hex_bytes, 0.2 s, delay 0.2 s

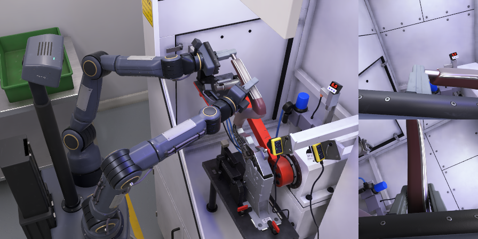R 242 798 1060, 68 -5 73, 20 -95 -25, 34. L 183 747 1181, 94 -3 35, 34 31 -89, 0. Camera 1246, 0 67 74, 100 0 0

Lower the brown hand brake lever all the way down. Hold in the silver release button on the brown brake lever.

7FD7F78037FB7F7800FFF7F984A808800800800FFF
